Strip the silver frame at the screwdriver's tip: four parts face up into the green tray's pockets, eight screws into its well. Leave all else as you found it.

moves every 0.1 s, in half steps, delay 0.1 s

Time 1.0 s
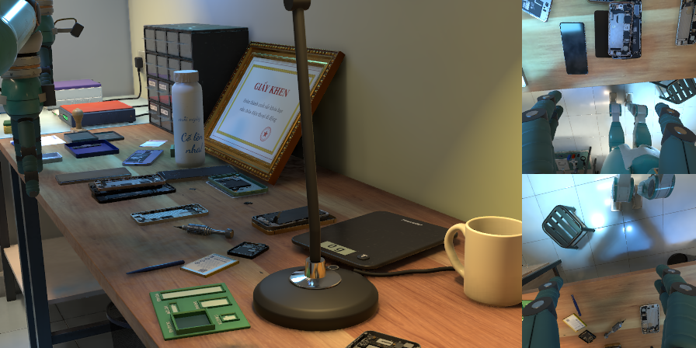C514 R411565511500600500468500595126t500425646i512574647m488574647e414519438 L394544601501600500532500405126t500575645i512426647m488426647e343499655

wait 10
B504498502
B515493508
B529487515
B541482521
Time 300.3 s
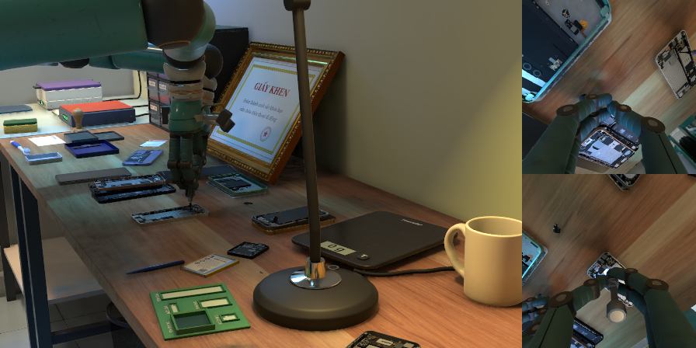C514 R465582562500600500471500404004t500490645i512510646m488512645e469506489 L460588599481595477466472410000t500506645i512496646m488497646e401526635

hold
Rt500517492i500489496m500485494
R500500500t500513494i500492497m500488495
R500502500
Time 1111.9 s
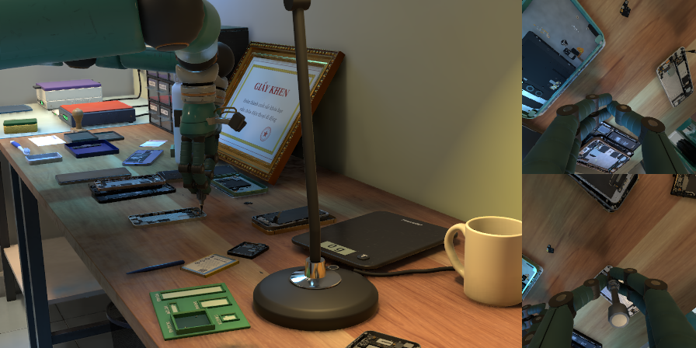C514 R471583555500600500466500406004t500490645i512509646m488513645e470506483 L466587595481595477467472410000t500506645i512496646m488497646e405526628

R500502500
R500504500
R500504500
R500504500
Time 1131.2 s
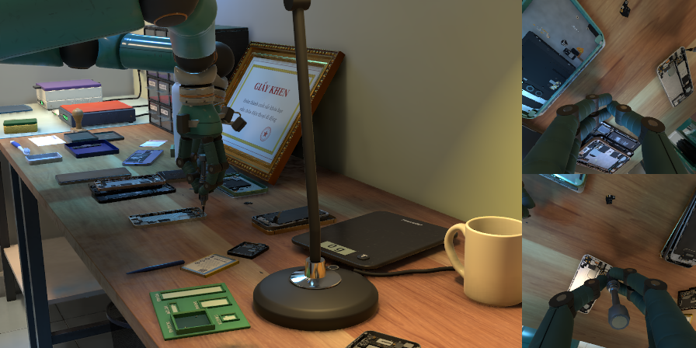C514 R470584556500600500589500454003t500491645i512509646m488513645e469499486 L466587595481595477467472410000t500506645i512496646m488497646e405526628

R498504498500396500500e502508498
R497504496498396500500
R495504497498396500500e502508498
R497504496498394500500
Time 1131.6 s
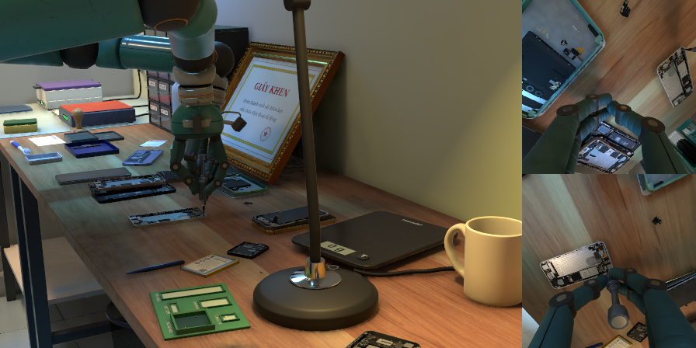C514 R470584556500600500596500528003t500491645i512509646m488513645e469500485 L466587595481595477466472410000t500506645i512496646m488497646e405526628

R497504496500402500500e501506496
R499504496500438500500
R500500498500476500500
hold
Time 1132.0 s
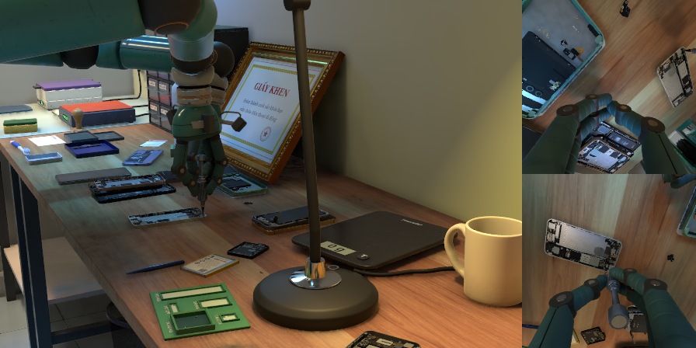C514 R469584555500600500573500568003t500491645i512509646m488513645e469501485 L466587595481595477466472410000t500506645i512496646m488497646e405526628

Rt500518491i500492497m500479491
Rt500514493i500495498m500482492
hold
hold
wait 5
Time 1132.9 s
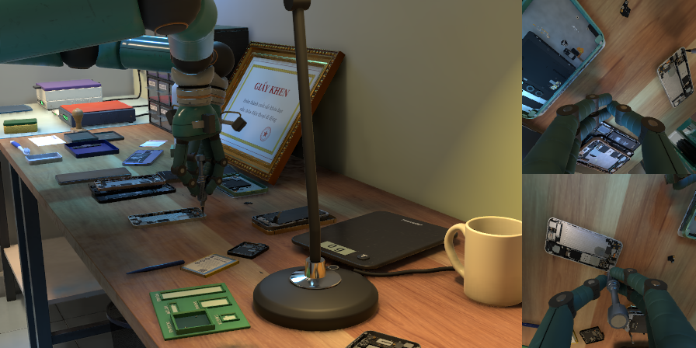C514 R469584555500600500573500568004t500490645i512509646m488513646e469501484 L466587595481595477467472410000t500506645i512496646m488497646e405526629

hold
R500496500
R500492500
hold
hold
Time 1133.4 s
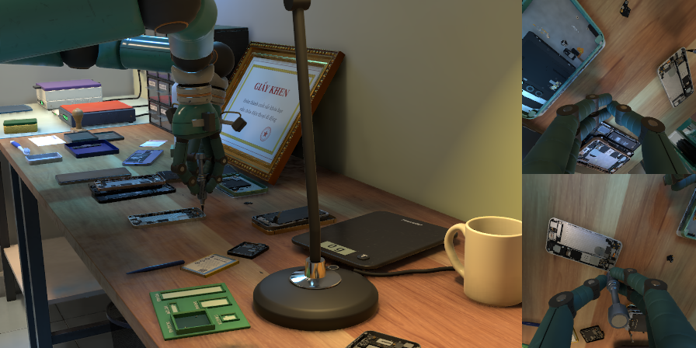C514 R469583555500600500573500568004t500490645i512509646m488513646e469501484 L466587595481595477467472410000t500506645i512496646m488497646e405526629

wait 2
R500502500
hold
R500504500
R500504500
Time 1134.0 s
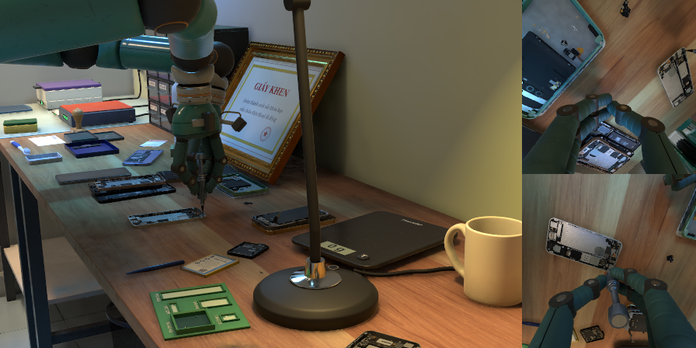C514 R469583555500600500573500568004t500490645i512509646m488513646e469501484 L466587595481595477466472410000t500506645i512496646m488497646e405526629

R500504500
R500504500
hold
hold
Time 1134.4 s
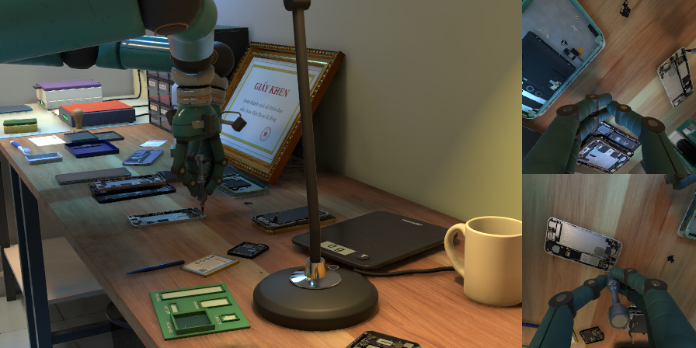C514 R469584555500600500573500568004t500490645i512509646m488513645e469501484 L466587595481595477466472410000t500506645i512496646m488497646e405526628

Rt500516492i500493497m500481491
Rt500515493i500494498
Rt500517492i500492497m500480491
Rt500519490i500490496m500478490
Rt500521489i500489495m500478489
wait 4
R502496500
R502492500
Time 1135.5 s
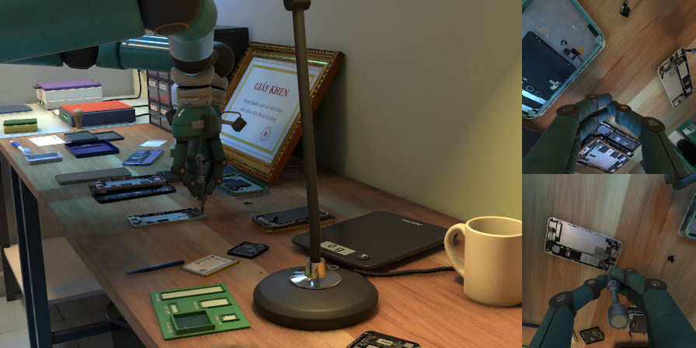C514 R469584555500600500573500568003t500491645i512509646m488513645e469501484 L466587595481595477466472410000t500506645i512496646m488497646e405526628

Rt500518491i500492497m500479491
Rt500514493i500495498m500482492
R498498498
R498500498
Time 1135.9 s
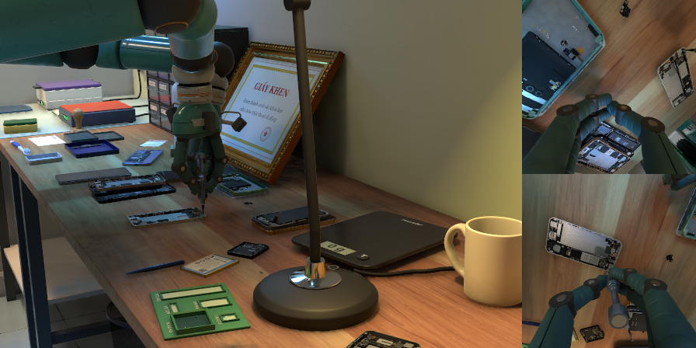C514 R469583555500600500573500568004t500490645i512509646m488513646e469501484 L466587595481595477466472410000t500506645i512496646m488497646e405526628

hold
R498504500
R498504500
R500504500
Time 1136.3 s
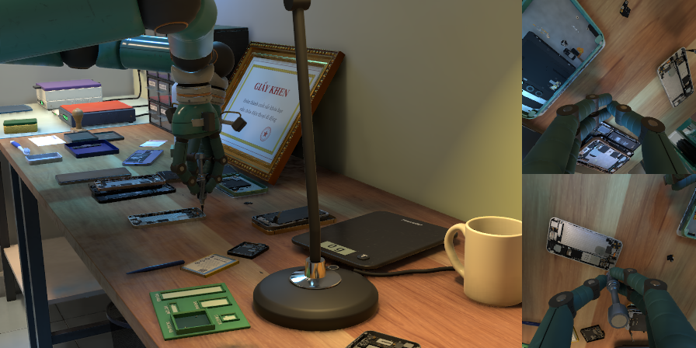C514 R469583555500600500573500568004t500490645i512509646m488513646e469501484 L466587595481595477467472410000t500506645i512496646m488497646e405526629

R500504500
R500504500
Rt500515493i500494498
Rt500517492i500492497m500480491
